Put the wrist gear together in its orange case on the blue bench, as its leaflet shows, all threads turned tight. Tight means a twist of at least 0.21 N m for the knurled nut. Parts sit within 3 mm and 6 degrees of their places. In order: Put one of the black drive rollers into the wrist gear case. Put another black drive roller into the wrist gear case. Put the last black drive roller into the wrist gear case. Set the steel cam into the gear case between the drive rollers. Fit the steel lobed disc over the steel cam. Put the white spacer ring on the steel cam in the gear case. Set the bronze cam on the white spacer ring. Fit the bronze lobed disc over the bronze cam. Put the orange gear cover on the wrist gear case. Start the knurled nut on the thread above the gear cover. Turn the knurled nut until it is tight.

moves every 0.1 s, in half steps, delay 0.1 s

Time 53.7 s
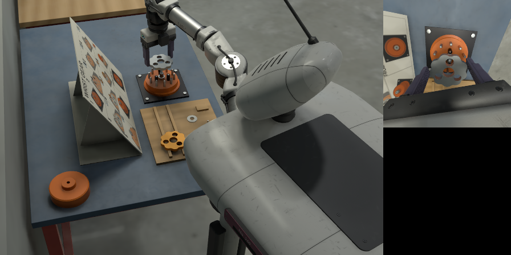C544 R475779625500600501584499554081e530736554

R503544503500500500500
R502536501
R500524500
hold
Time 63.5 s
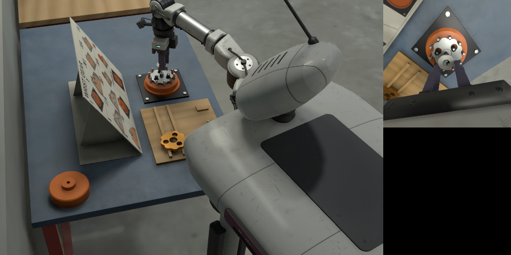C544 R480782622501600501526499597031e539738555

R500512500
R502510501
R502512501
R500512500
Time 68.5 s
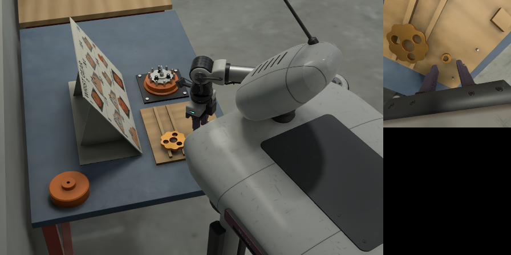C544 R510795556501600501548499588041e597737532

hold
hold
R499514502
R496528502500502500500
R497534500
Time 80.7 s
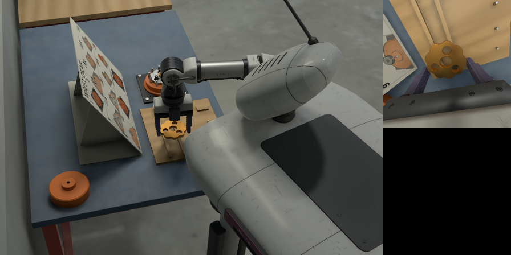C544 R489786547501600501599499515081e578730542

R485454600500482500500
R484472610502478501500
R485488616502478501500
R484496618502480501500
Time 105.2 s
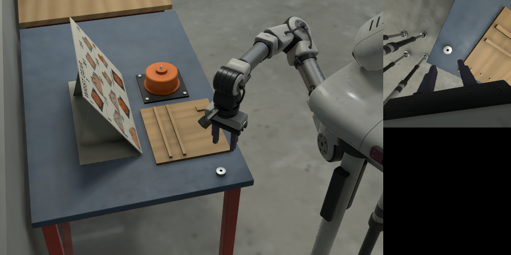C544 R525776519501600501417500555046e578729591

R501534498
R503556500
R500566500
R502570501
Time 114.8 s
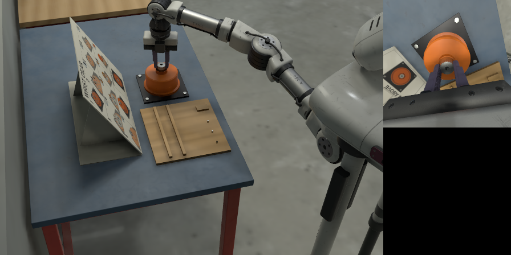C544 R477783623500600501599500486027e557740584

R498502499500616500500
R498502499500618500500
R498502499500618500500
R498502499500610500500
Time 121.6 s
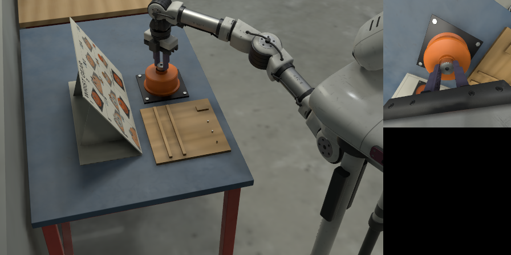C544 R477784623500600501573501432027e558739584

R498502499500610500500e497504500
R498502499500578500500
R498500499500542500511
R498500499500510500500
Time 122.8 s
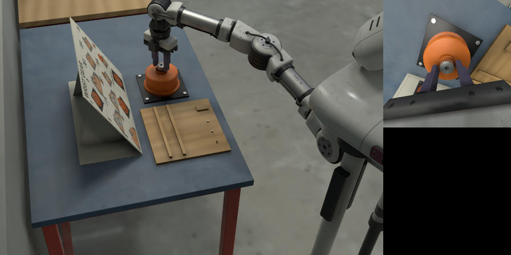C544 R477784623500600501585501447038e557740585

R500500500500382500500
R500502500500384500500
R498500499500384500500
R500500500500382500500
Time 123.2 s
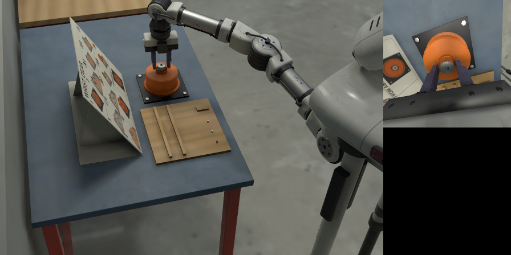C544 R477784623500600501596499527038e557741585

R500498500500382500500
R499500502500384500500
R499500502500384500500
R500500500500382500500
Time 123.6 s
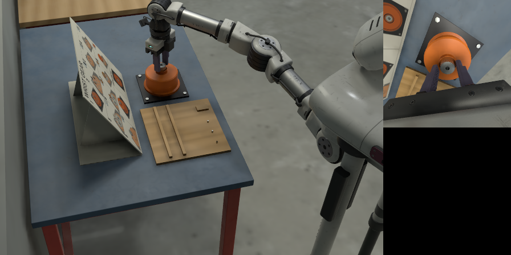C544 R477784623500600501545499589038e557741585

R501500498500382500500
R500500500500384500500
R500500500500384500500
R500500500500382500500
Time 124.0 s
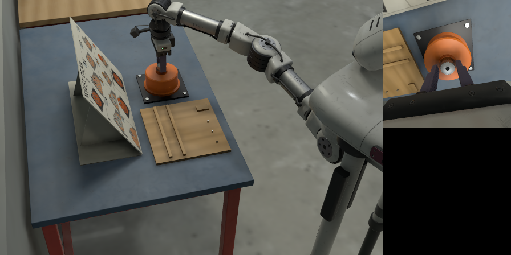C544 R477784623500600501464499593038e557742585

R500500500500382500500
R500500500500382500500
R500500500500384500500
R500500500498384499500
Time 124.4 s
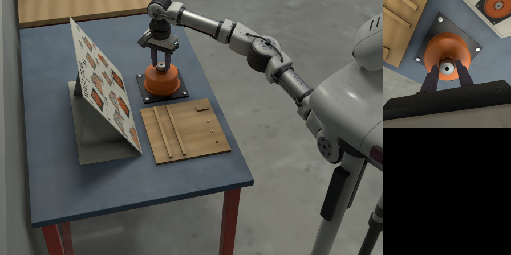C544 R477784623500600501407500536038e557742585

R500500500498384499500
R500500500500382500500
R500500500502390501481
R500500500500426500500
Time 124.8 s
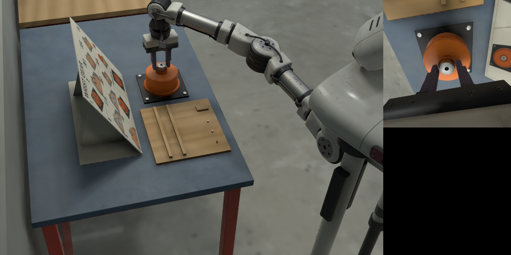C544 R477784623500600501410500456038e557743585

R500500500500468500500
hold
hold
hold
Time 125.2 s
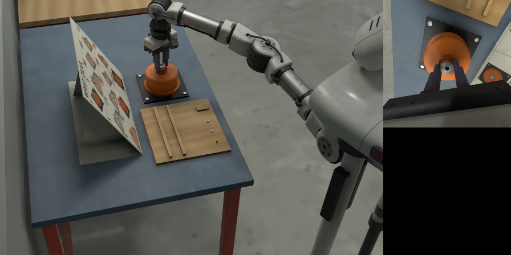C544 R477784623500600501430501429027e557743585

R500500500500500500500
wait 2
R498500499500546500500
R498500499500592500500
R498500499500616500500
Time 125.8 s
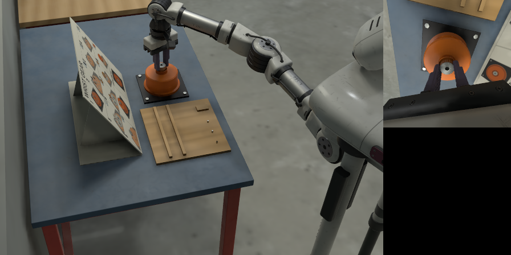C544 R477784623500600501417501445027e557743585

R500500500500616500500
R500500500500618500500
R500500500500618500500
R498500499500618500500
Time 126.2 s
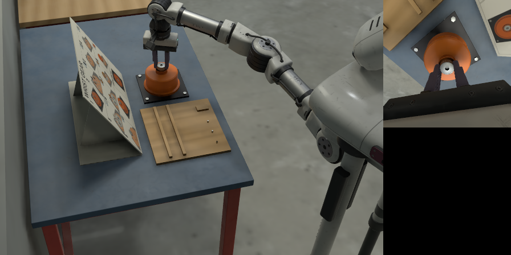C544 R477784623500600501403500524027e557742585

R498500499500616500500
R500500500500616500500
R500500500500618500500
R500500500500618500500
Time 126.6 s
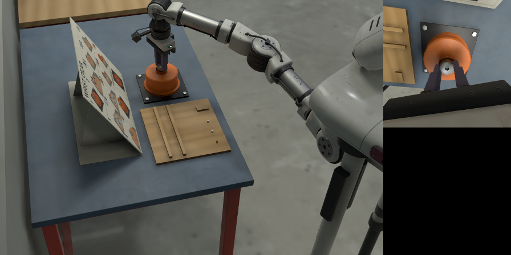C544 R477784623500600501452499588027e557742585

R500500500500618500500
R498500499500618500500
R498500499500618500500
R498500499500616500500
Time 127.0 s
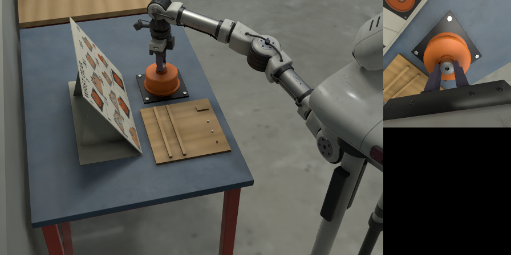C544 R477784623500600501533499594027e557741585

R500500500500616500500
R500500500500618500500
R500500497500618500500
R500500497500618500500
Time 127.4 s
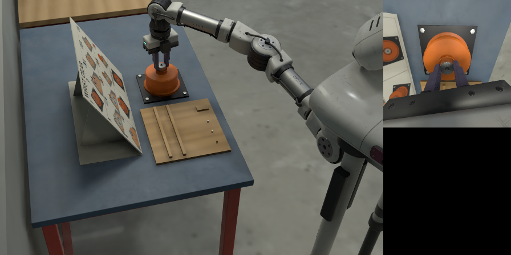C544 R477784623500600501592499539027e557741585

R498500499500616500500
R498500499500616500500
R498500499500618500500
R498500499500618500500
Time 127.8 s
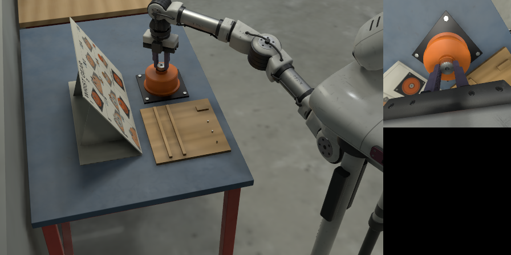C544 R477784623500600501591500458027e557740584

R498500499500618500500
R498502499500618500500
R498502499500610500500
R498500499500580500500
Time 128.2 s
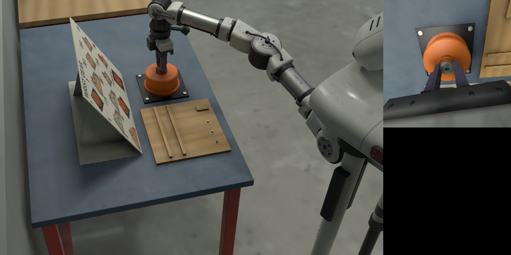C544 R477784623500600501530501405027e557739584

R498500499500542500511
R498500499500510500500
R498500499500484500500
R498500499500442500500
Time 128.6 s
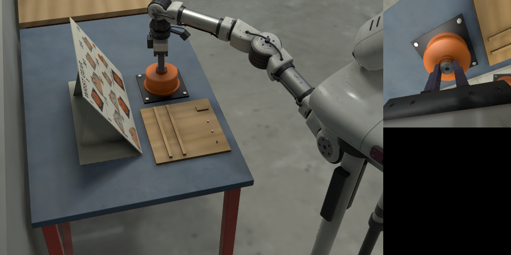C544 R477784623500600501504501400028e557739584

R500502500500406500500
R502502501500386500500
R502500501500382500500
R500498500500382500500
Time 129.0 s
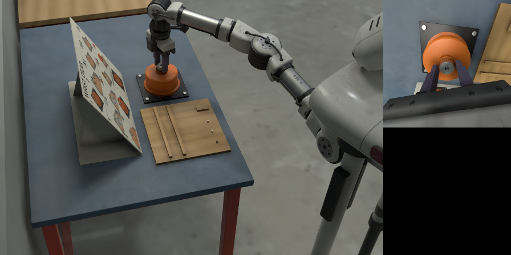C544 R477784623500600501565500424038e557739584

R500500500500384500500
R500500500500384500500
R500500500500382500500
R500500500500382500500
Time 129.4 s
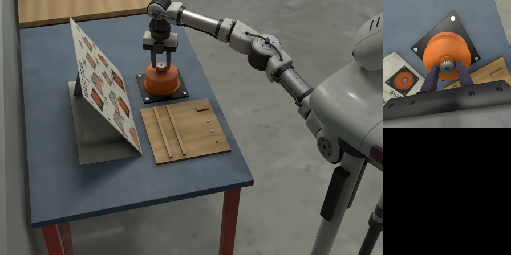C544 R477784623500600501600500496038e557740584

R500502500500384500500
R500500500500384500500
R500500500500382500500
R500500500500382500500
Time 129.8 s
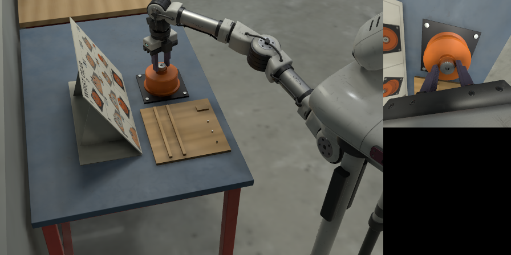C544 R477784623501600501570499571038e557741584

R500500500500384500500
R500500500500384500500
R500500500499382502500
R500500500499382502500
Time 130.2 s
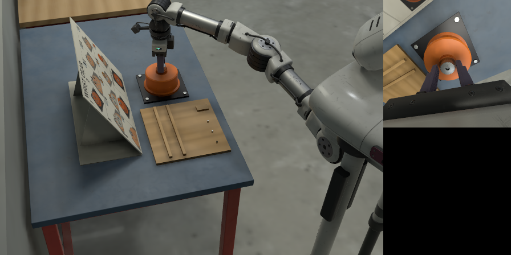C544 R477784623501600501494499600038e557742585

R500500500500384500500
R500500500500384500500
R500500500500382500500
R500500500500382500500
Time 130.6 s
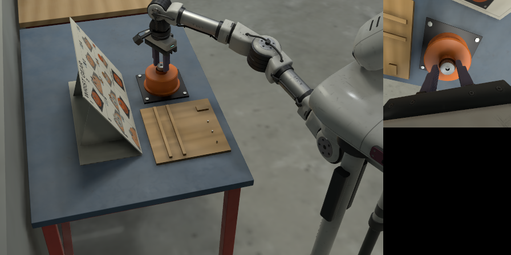C544 R477784623500600501422500563038e557742585

R500500500500382500500
R500500500500384500500
R500500500500384500500
R500500500500382500500
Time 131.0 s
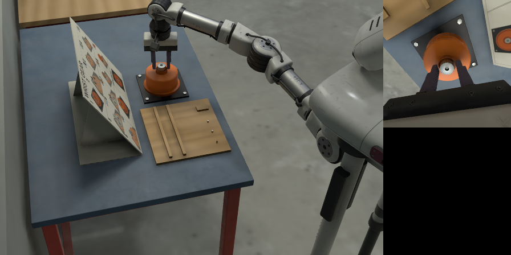C544 R477784623500600501401500485038e557743585

R500500500500390500481
R500500500500428500500
R500500500501468498500
hold
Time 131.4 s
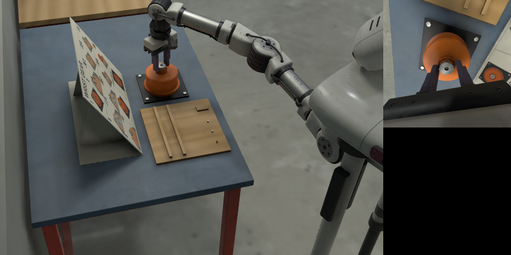C544 R477784623500600501429500429038e557743585

hold
hold
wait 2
R498500499500546500500
R498500499500592500500
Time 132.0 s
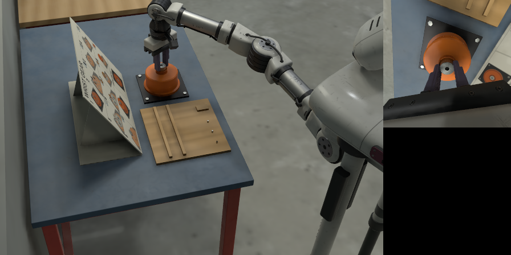C544 R477784623500600501429501430027e557743585

R498500499500616500500
R498500499500618500500
R498500499500618500500
R498500499500618500500
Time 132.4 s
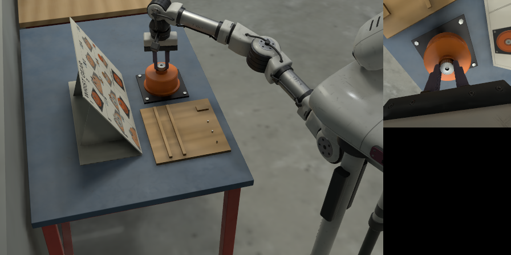C544 R477784623501600501400501503027e557743585

R500500500502618501500
R500500500502616501500
R500500500500616500500
R498500499500618500500
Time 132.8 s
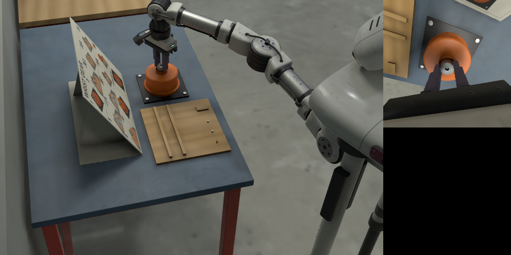C544 R477784623501600501435500576027e557742585

R498500499502618501500
R498500499502618501500
R500500500500618500500
R500500500500618500500
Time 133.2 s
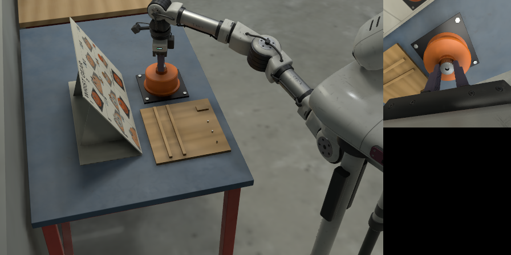C544 R477784623500600501513499599027e557742585

R500500500500616500500
R500500497500616500500
R500500497500618500500
R500500497500618500500
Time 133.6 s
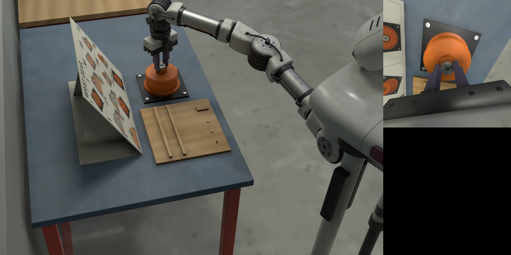C544 R477784623500600501582499558027e557741585

R500500497500618500500
R500500497500618500500
R500500497500618500500
R498500499500616500500
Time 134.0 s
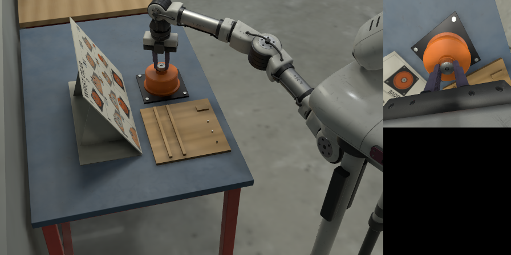C544 R477784623500600501597500478027e557740585

R498500499500616500500
R498500499500618500500e497504500
R498500499500618500500
R498500499500610500500
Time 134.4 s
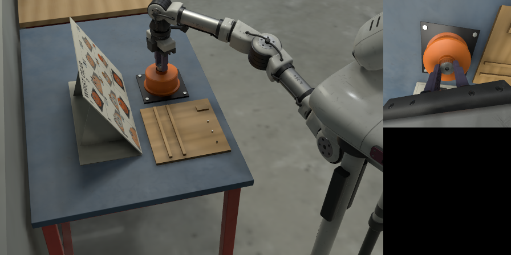C544 R477784623500600501549501413027e557740584

R498500499500580500500
R498500499500544500511
R498500499500510500500
R498500499500484500500
